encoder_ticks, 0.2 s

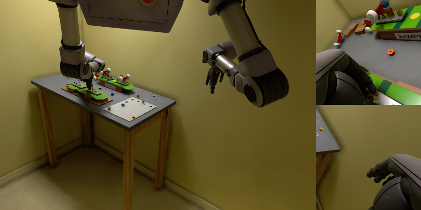R joints -36 30 139 9 -65 24, 306 -330 1006, 0 0 -100, 100 0 0, 96, tips 15 -12 123, 26 105 124, 5 106 125, -16 106 122, -40 102 103. L joints 9 6 73 -15 -50 34, 527 362 848, 0 0 -100, -89 -46 0, 9, tips 15 -33 125, 21 -58 125, 5 -58 125, -11 -40 66, -27 -37 59. Torso joints 764. Base. Camera -693 -130 1348, 90 4 -43, 9 -99 8
1642,2385,3631,2155,1313,2326,96,15,-12,123,26,105,124,5,106,125,-16,106,122,-40,102,103,2151,2112,2880,1882,1480,2440,9,15,-33,125,21,-58,125,5,-58,125,-11,-40,66,-27,-37,59,764,0,0,2048

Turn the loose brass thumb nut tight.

1642,2386,3631,2155,1313,2327,96,15,-12,123,26,105,124,5,106,125,-16,106,122,-40,102,103,2143,2169,2919,2139,1495,2094,8,15,-33,125,21,-53,125,5,-59,125,-11,-40,66,-27,-37,59,764,0,0,2048
